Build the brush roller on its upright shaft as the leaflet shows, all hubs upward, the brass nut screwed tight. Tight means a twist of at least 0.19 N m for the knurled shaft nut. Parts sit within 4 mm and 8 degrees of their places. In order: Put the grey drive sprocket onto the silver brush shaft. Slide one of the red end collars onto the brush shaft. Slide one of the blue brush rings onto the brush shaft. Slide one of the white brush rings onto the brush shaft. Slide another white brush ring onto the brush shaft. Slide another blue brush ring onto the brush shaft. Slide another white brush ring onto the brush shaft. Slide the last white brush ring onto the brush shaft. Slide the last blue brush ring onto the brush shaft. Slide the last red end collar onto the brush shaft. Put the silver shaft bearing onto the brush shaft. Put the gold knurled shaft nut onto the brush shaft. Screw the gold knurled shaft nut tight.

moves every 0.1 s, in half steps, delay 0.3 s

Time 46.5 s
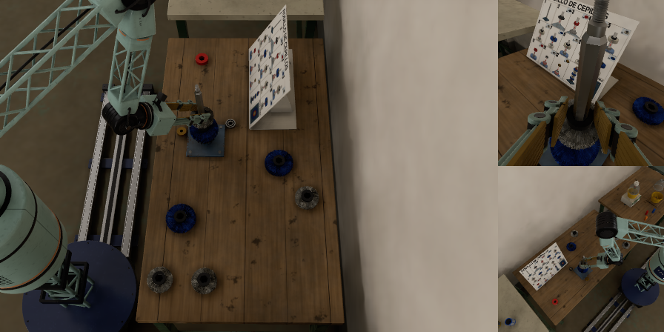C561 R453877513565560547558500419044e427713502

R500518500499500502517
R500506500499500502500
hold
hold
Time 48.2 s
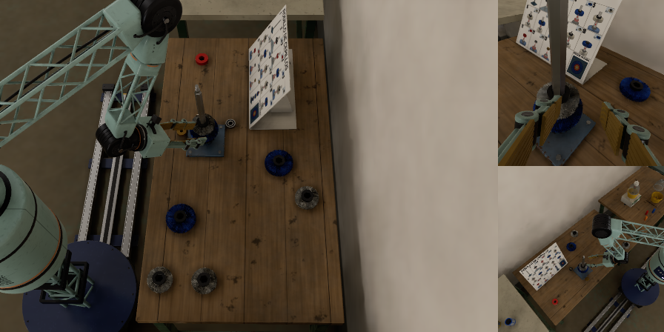C561 R450884494567560544555500416068e440731493

R601504454501510498500
R602506460501508498500
R603506461500508500500
R602508462500508500500
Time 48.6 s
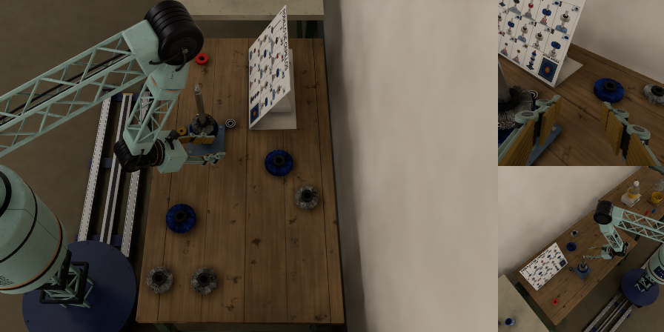C561 R468886480571558540550500413068e455730471

R604508464500510500500
R604508466498510499500
R604510469498508499500
R604512469500508500500
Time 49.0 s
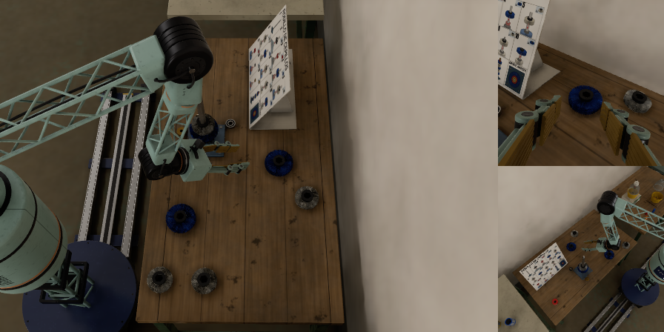C561 R490887472574557537545500410068e462727455

R604514466500508500500
R601516464498508499500
R599520463498508499500
R599524463500506500500
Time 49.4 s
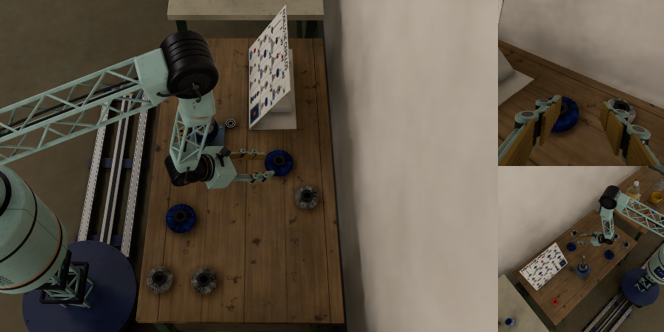C561 R513890465576556533539500408068e465726443

R593528461500506500500
R584530459500506500500
R564526466
R541520476
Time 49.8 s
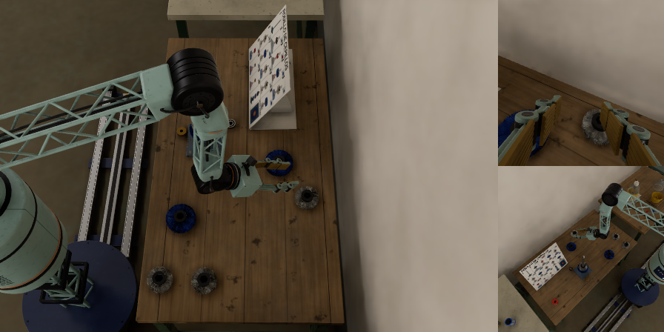C561 R535894457578555529535500406068e469730433

R519512489
hold
R499500502
hold
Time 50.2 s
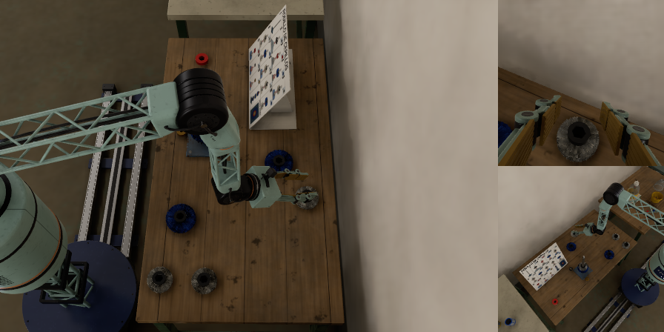C561 R549900450579555528533500406068e472736425

R500504500
R499518502
R499536502
R500556500501502498500
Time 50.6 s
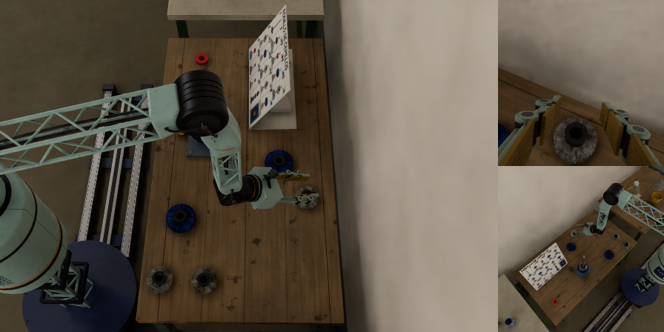C561 R550900450579555527533500406068e472736425

R500564500
R499554502
R499534502
R497514500
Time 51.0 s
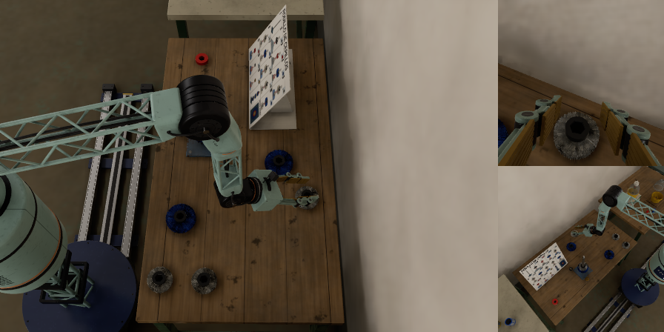C561 R550907450579555527532500405068e473743425

hold
hold
R500500500500500500467
hold
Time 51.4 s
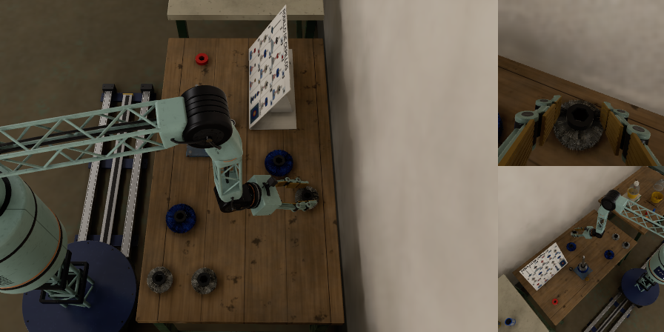C561 R550915450580554527532500405068e473752425

hold
hold
hold
hold
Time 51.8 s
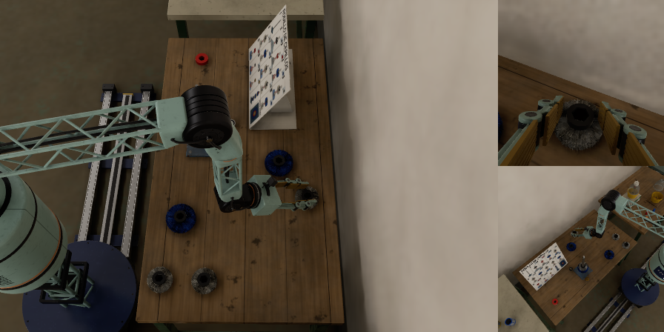C561 R550915450580554527532500405055e473752426

hold
hold
R492486504
R484470511
R470450520497498500500
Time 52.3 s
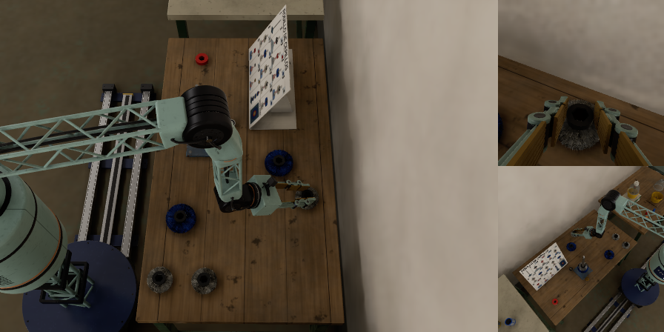C561 R550915450580554527532500405044e473752425

R458438528
R446426534500498500500
R441422538
R441420541500498500500
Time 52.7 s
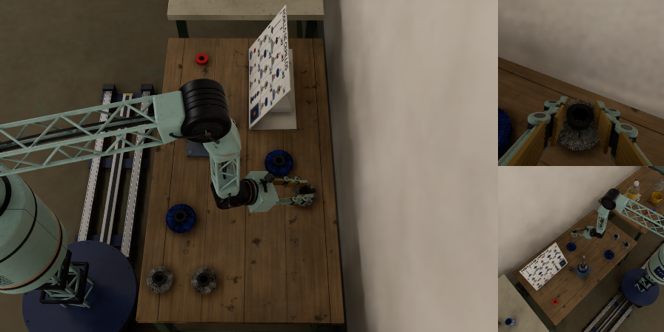C561 R546909452580554527533500406044e472746428

R440420542500496500500
R439422544
R437420542501496498500
R438422541501496498500
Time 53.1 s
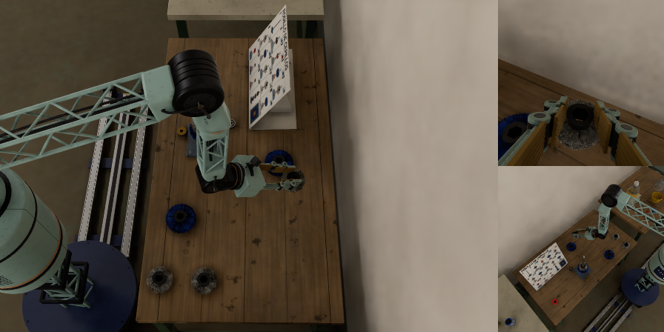C561 R534893460579554528534499406044e468729436

R437422542
R437424542500496500500
R436422544500496500500
R436422544501496498500
